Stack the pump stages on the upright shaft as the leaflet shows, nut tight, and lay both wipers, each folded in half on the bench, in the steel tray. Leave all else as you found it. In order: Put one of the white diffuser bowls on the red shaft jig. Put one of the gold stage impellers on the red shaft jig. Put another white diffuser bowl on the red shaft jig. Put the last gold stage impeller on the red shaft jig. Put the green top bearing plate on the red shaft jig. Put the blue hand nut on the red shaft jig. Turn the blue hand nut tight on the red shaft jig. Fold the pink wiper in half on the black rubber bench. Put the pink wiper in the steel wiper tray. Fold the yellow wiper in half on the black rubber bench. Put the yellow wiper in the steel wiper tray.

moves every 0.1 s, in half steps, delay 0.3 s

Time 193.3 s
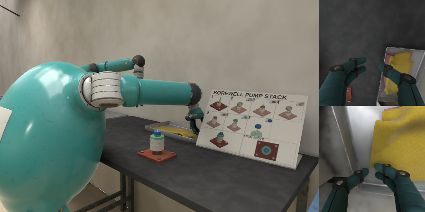C509 R558584550531595506430518569012t500485646i512512646m488514647e529523472 L471545564500600500569500573027t500523646i512479647m488479647e402502589

R513502519i500505502
R512502521
R512504523
R508504521
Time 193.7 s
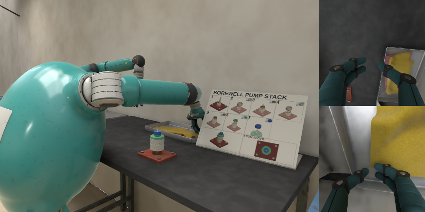C509 R561584554531595506430518569012t500485646i512513646m488514647e526523477 L471546564500600500569500573027t500523646i512479647m488479647e402502589

R506504521i500505502
R506504521
Ri500506502
hold
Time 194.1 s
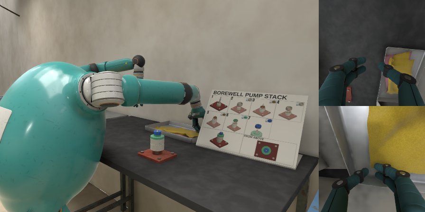C509 R563584558531595506430518569012t500485646i512513646m488514647e522523483 L471546564500600500569500573027t500523646i512479647m488479647e402502589

hold
R500494500 L516504507503514497500t500495500i500504500m500504500
R500482500i500507503 L534512518506530494500i500505500m500505500
R501472503i500505502 L551518523511546493500t500495500i500505500m500505500
